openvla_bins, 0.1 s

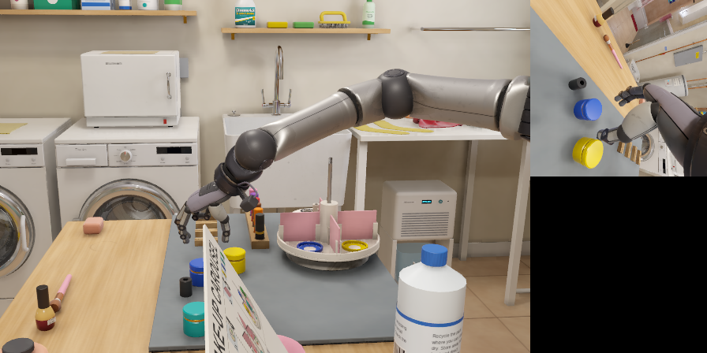R -109 110 1089, 3 86 52, -99 -3 10, 58, tips 13 4 104, 20 74 105, 6 75 106, -8 34 55. Base. Camera 486, 1 -97 -26

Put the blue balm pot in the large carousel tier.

128 130 128 128 128 128 184 128 128 128 128 128 128 128 128 128 128 128 128 128 128 128
